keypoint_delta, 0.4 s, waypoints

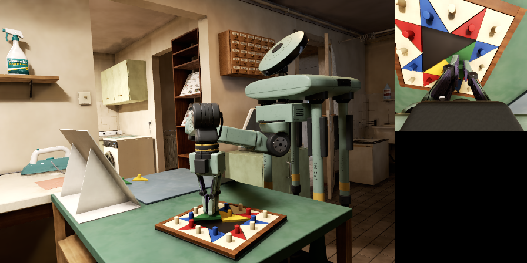R 20 248 704, 0 100 0, -88 0 48, 9. Base. Camera 294, 0 6 100, 100 5 0

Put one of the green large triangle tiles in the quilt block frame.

R500511503492500503508500495 B500500500
